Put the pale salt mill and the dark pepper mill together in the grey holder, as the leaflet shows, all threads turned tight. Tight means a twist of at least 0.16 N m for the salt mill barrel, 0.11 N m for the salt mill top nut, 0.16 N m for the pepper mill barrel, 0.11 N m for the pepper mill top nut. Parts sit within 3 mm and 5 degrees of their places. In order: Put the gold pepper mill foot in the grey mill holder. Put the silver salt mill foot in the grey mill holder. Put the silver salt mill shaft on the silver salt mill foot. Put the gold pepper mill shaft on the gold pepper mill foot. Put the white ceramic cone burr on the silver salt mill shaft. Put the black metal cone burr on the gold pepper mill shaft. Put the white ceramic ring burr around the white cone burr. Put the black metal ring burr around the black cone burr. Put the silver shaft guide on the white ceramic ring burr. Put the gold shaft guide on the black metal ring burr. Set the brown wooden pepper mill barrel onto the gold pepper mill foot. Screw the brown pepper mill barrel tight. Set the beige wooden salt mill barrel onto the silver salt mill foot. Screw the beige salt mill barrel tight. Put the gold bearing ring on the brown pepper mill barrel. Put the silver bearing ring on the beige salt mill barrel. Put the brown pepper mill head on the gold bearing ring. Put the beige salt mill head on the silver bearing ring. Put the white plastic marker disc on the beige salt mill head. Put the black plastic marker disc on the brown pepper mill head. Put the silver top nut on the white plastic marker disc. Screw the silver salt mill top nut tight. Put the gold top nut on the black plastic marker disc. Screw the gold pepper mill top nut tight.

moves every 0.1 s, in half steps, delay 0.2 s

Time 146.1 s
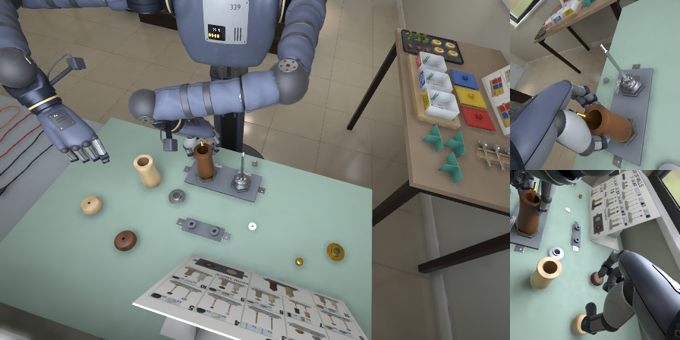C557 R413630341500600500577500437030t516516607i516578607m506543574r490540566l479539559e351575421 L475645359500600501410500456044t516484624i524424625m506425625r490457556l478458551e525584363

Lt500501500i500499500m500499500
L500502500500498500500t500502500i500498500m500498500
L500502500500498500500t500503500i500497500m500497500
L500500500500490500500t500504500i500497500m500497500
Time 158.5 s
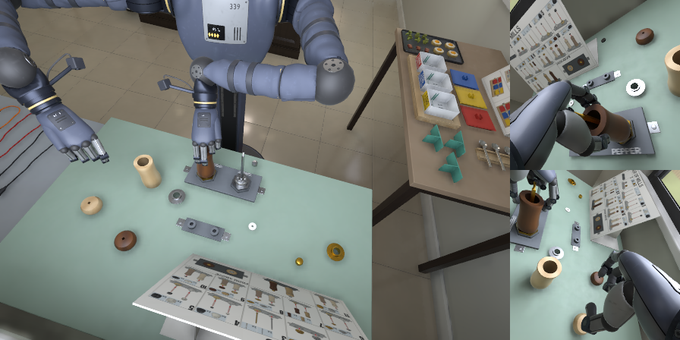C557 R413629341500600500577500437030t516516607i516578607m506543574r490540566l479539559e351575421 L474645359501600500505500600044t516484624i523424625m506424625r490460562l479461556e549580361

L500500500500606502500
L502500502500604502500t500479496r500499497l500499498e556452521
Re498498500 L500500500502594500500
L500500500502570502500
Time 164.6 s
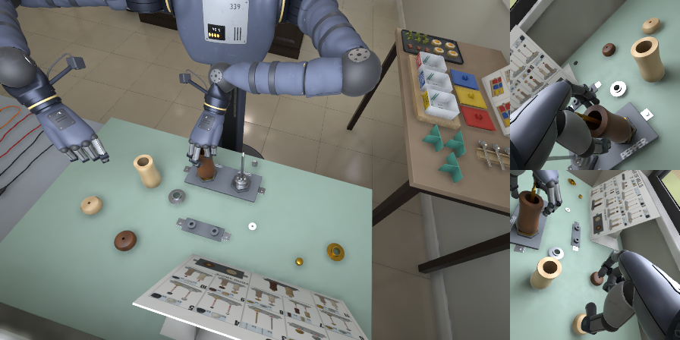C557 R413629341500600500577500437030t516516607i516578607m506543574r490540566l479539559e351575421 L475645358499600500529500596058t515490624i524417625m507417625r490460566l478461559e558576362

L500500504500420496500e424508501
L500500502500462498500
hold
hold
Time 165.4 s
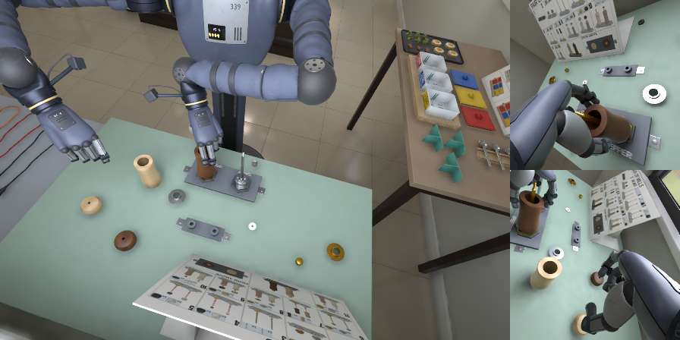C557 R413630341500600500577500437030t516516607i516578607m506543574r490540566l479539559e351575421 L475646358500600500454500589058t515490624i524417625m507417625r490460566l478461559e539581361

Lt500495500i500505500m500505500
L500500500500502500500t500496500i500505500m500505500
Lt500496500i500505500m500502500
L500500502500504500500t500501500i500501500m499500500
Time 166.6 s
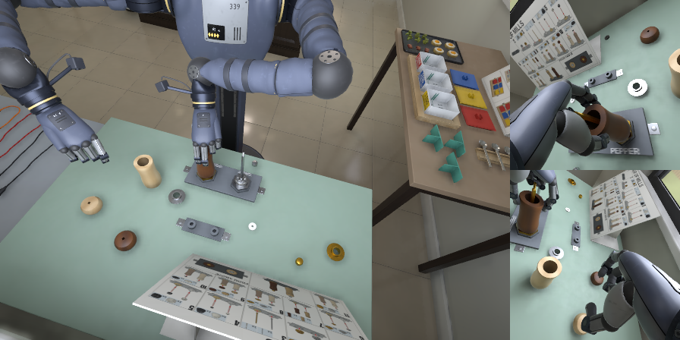C557 R413630341500600500577500437030t516516607i516578607m506543574r490540566l479539559e351575421 L474646358500600500499500600044t515483624i524424625m506423625r490460562l479460556e548574361

L500500500502606500500r500500497l500499498
L500500500502604500500e544440518
L500500500502586502500t500479496r500499498l500499498
L500500498500556504500
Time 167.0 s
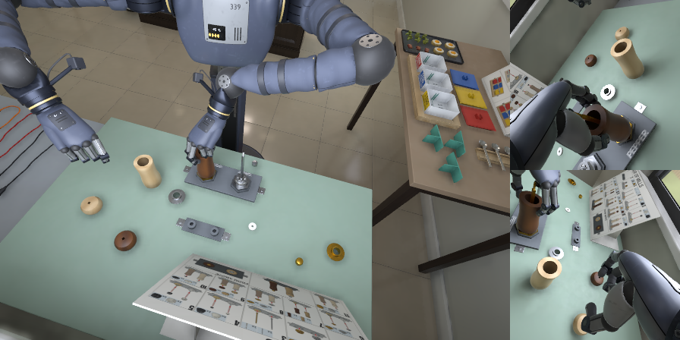C557 R413629341500600500577500437030t516516607i516578607m506543574r490540566l479539559e351575421 L475646359501600500563499577044t516483624i524425625m507424625r490460560l479460554e566566364

L500500498500534502500e482456506
L500500500502526500500i499509499r499499499l500499498
L500500500502524500500
L500500500500524500500e466456508
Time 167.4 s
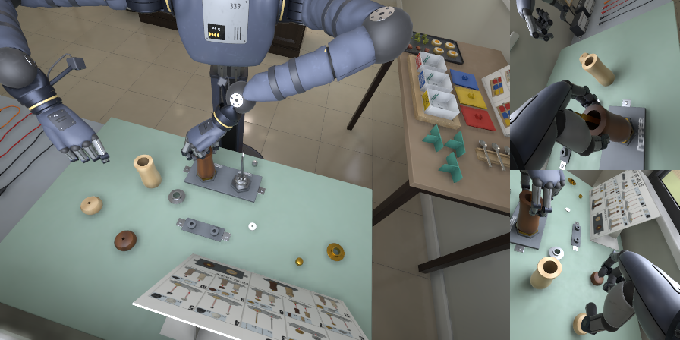C557 R413630341500600500577500437030t516516607i516578607m506543574r490540566l479539559e351574421 L475646359500600499595500531044t516483624i524425625m507424625r490459557l478459552e566555366

L500500498500524500500t500479496r500499499e482480504
L498500498500524500500
L498500498500530500500
L500500500500544500500e560616487
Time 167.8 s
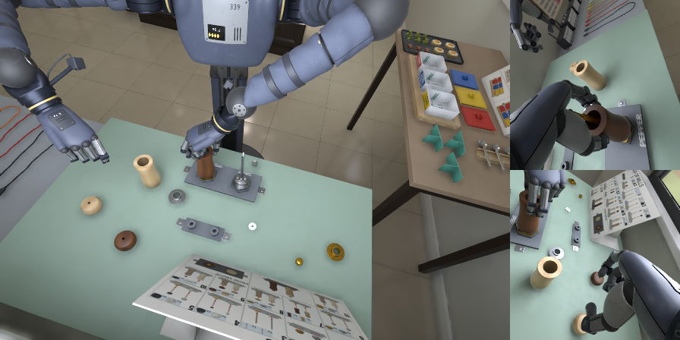C557 R413630341500600500577500437030t516516607i516578607m506543574r490540566l479539559e351575421 L475646359501600500599499514044t515483624i524425625m507424625r490458556l478458551e559547367

L502500500500556502500e550636491
L500500500500564502500e526626494
L500500500500578500500e492610496
L500500500500594500500
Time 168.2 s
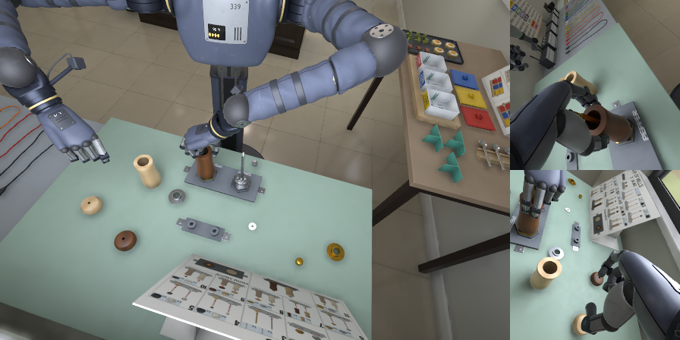C557 R413629341500600500577500437030t516516607i516578607m506543574r490540566l479539559e351574421 L475646358501600500599499484044t515483624i524425625m507424625r490457556l478458550e570567365

L498500500500606500500
L498500500500610500500e404514481
L498500500500610500500
L498500500500608498500
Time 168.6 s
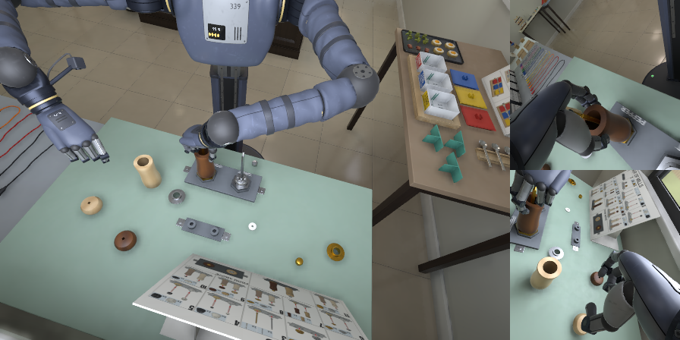C557 R413629341500600500577500437030t516516607i516578607m506543574r490540566l479539559e351574421 L475646358500600500569500427044t515483624i524425625m507424625r490457556l478458550e562584363

L498500502498608498500e400490497
L498500502498610498500e410502505
L500500500498610498500
L500500500498608498500
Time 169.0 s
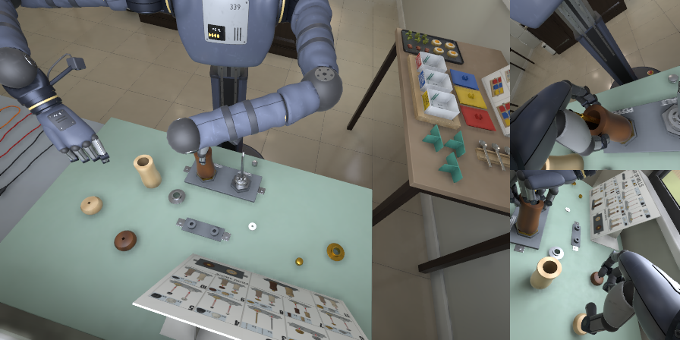C557 R413630341500600500577500437030t516516607i516578607m506543574r490540566l479539559e351575421 L475646359499600500496500400044t515483624i524425625m507424625r490457556l478458550e542585361

L500500500498576498500
L500500500498534498500
Lt499479496m499510498
hold
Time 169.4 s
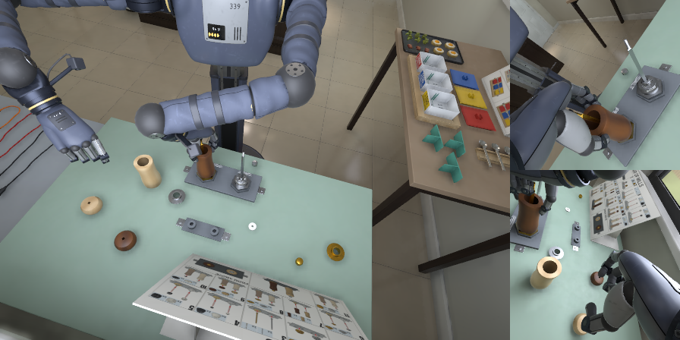C557 R413630341500600500577500437030t516516607i516578607m506543574r490540566l479539559e351574421 L475646359499600501432500426044t515483624i524425625m507424625r490457556l478458550e529585362

hold
Lt499482496
Lt500492499i500504499m500505499
L498500500500498500500t500501500i500499500m501500500
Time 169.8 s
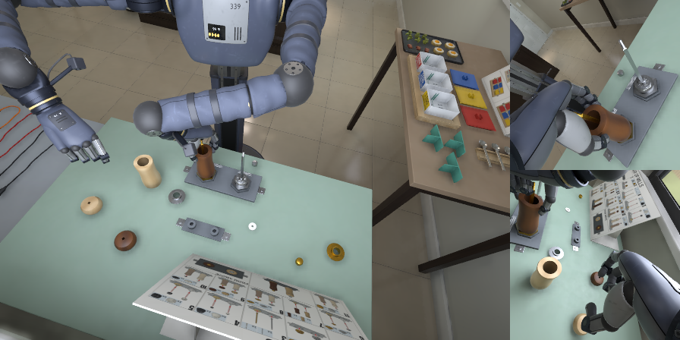C557 R413630341500600500577500437030t516516607i516578607m506543574r490540566l479539559e351574421 L475646358500600500430500429044t515483624i524425625m506423626r490457556l478458550e528584362

Lt500502500i500498500m500498500
L500500500500498500500t500503500i500497500m500497500
L500500500500490500500t500503500i500496500m500496500
L500500502500456500500t500505500i500493500m500494500r500502502l500501501e522502496
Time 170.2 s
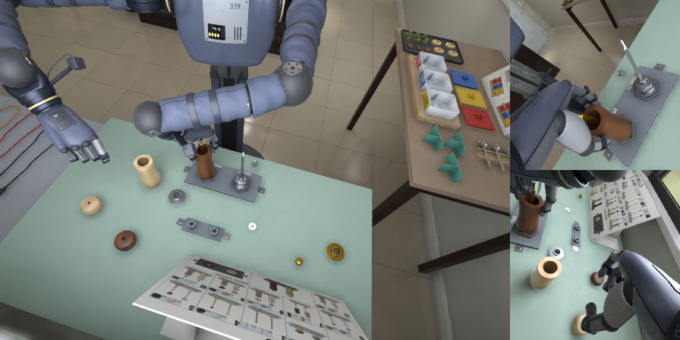C557 R413630341500600500577500437030t516516607i516578607m506543574r490540566l479539559e351574421 L475646358500600500430500428047t515485624i524423625m506422626r490457556l478458550e528585362

L502500500498418500500i499494500m500496500r500502506l501502505
L502500498498400500500i499497500r500500505l500502504
L504500500500396500500t500501500r500501504l501502506e582514497
L502500500502396502500i500501500r500500502
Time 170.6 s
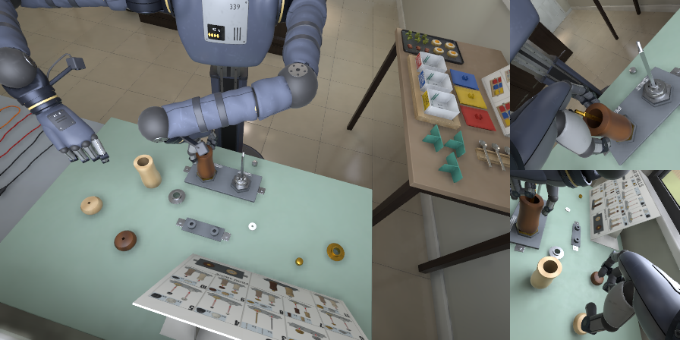C557 R413630341500600500577500437030t516516607i516578607m506543574r490540566l479539559e351575421 L474646359500600499456500410058t515489624i524416625m506416626r490459558l478459552e532586362

L500500500500396502500r500500502l501500504e596510505
L500500500500396500500r500500502l500500502
L502498500500396500500r500500502l500500502e600496515
L502500500500394502500r500500502
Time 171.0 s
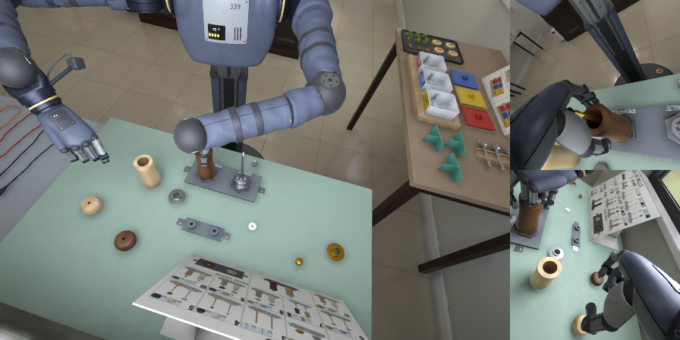C557 R413630341500600500577500437030t516516607i516578607m506543574r490540566l479539559e351575421 L474646358500600500530499405059t515490624i523416625m506416626r490459563l479461558e550589362

L502500500500398502500r500500502
L502498502500410502500e562462515
L500498502498420502500
L498500500498428502500e522436504
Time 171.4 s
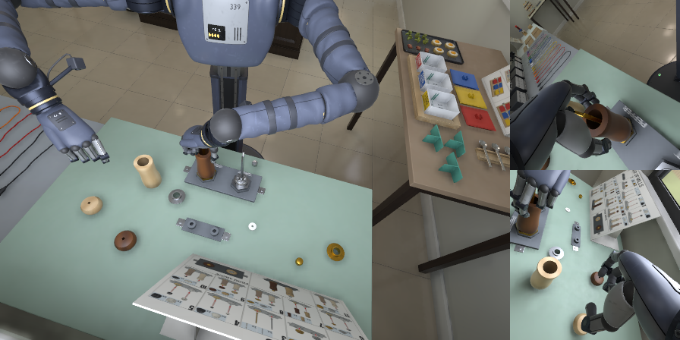C557 R413630341500600500577500437030t516516607i516578607m506543574r490540566l479539559e351575421 L475646358501600500587499452059t515490624i524416625m506416626r490459565l479461560e569587365

L500500502500432502500
L502498502500436500500
L502500502502436500500
L500500500500430500500
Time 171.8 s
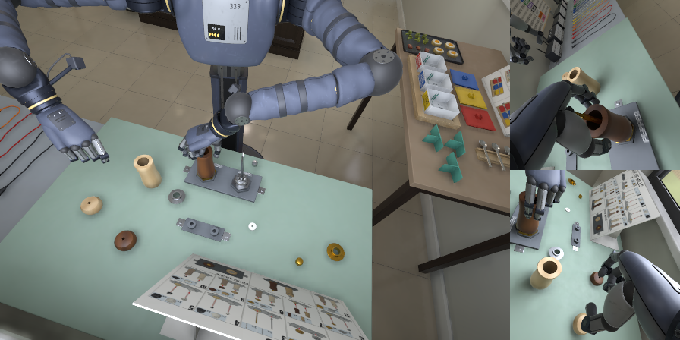C557 R413629341500600500577500437030t516516607i516578607m506543574r490540566l479539559e351574421 L475646358500600499600500504059t515490624i524416625m506416626r490459566l479461560e574575366

L498500500500422500500
L498498500498414500500
L498500498498406500500e452544485
L498500498498398500500
